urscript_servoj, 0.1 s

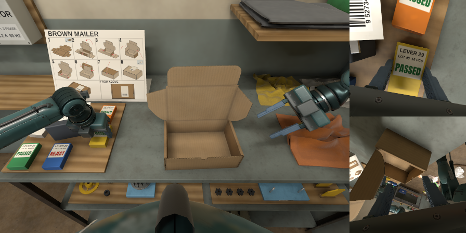R joints 44 69 -44 97 121 -78 67, 428 -267 154, -3 74 -67, -76 -45 -47, 56. L joints 51 53 -62 103 57 -80 46, 489 269 31, 25 0 -97, 0 -100 0, 55. Torso joints 405. Base. Head 0 46. Camera 110 0 515, 70 0 -72, 0 -100 0
servoj([0.7606, 1.1972, -0.7638, 1.6922, 2.1107, -1.3665, 1.1607]) # right
rq_move(126) # right
servoj([0.8820, 0.9271, -1.0879, 1.8038, 0.9862, -1.3913, 0.7990]) # left
rq_move(127) # left
set_torso([0.405])
set_base([0.000, 0.000, 0.0000])
set_head([-0.0001, 0.7987])

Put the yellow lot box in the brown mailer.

servoj([0.7596, 1.1985, -0.7635, 1.6932, 2.1116, -1.3657, 1.1598]) # right
servoj([0.9338, 0.9559, -1.0472, 1.8746, 1.0435, -1.4789, 0.8146]) # left
rq_move(132) # left
set_base([0.000, 0.000, -0.0002])
set_head([0.0020, 0.7982])
